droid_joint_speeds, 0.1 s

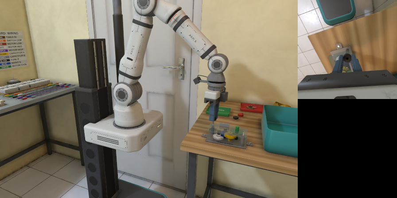R joints -3 11 123 1 46 -167, 463 22 902, -1 1 -100, 19 98 1, 23. Torso joints 405. Base. Camera 594 -821 1236, -44 85 -29, 89 45 -2

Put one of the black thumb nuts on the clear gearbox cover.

[0.00, 0.00, 0.00, 0.00, 0.00, 0.00, 1.00, 0.000, 0.000, 0.000, 0.00]
